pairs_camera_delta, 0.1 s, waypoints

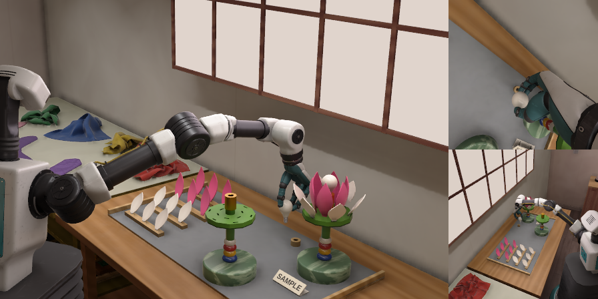R 184 161 1893, -32 95 2, 71 22 67, 33, tips 15 21 124, 24 69 125, 6 69 125, -10 41 57, -22 41 52. Base. Camera 915, 1 -94 -33

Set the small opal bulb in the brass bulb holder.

position x=-5 y=-10 z=-10 rotation rx=-0.6 ry=-11.1 rz=-3.3 grip=-14 thumb thumb_x=+1 thumb_y=+12 thumb_z=-2 index index_x=-2 index_y=-6 index_z=-1 middle middle_x=+0 middle_y=-6 middle_z=-2 ring ring_x=+0 ring_y=+1 ring_z=-1 little little_x=+0 little_y=+0 little_z=+0 | base forward=+0 left=-1 turn_left=+0.0
